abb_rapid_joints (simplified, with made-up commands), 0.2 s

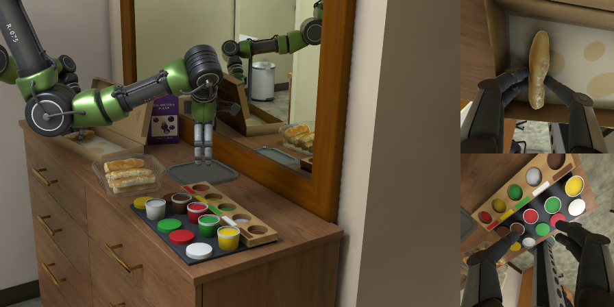R joints 38 12 101 42 -108 105, 475 -439 1098, 0 0 -100, -61 -79 0, 58, tips 0 -38 145, 12 37 146, -12 37 146. L joints 27 18 64 37 -97 68, 521 366 925, 0 0 -100, 10 -100 0, 22, tips 0 18 146, 12 -21 147, -12 -21 147. Torso joints 840. Base. Camera -336 -1530 1588, 60 73 -34, 78 -63 2
T_ROB_R: MoveAbsJ [38.2,11.9,101.2,42.4,-107.9,104.8], v10, fine, tool0;
T_ROB_R: g_MoveTo 57.5;
T_ROB_R: Set_thumb [0.0,-38.0,145.3];
T_ROB_R: Set_index [11.5,36.6,146.3];
T_ROB_R: Set_middle [-11.5,36.6,146.3];
T_ROB_L: MoveAbsJ [26.5,17.6,64.2,37.1,-96.6,68.4], v10, fine, tool0;
T_ROB_L: g_MoveTo 22.0;
T_ROB_L: Set_thumb [0.0,18.5,146.1];
T_ROB_L: Set_index [11.5,-20.7,146.8];
T_ROB_L: Set_middle [-11.5,-20.6,147.2];
Set_torso [840.0];
Set_base [0.0,0.0,0.0];

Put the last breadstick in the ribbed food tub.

T_ROB_R: g_MoveTo 57.9;
T_ROB_R: Set_thumb [0.0,-38.3,145.3];
T_ROB_R: Set_index [11.5,36.4,146.6];
T_ROB_R: Set_middle [-11.5,36.4,146.6];
T_ROB_L: MoveAbsJ [26.6,17.4,64.4,37.2,-96.6,68.6], v10, fine, tool0;
T_ROB_L: g_MoveTo 4.5;
T_ROB_L: Set_thumb [0.0,15.7,146.0];
T_ROB_L: Set_index [11.5,-15.3,146.8];
T_ROB_L: Set_middle [-11.5,-15.2,147.1];
Set_base [0.0,0.1,0.0];
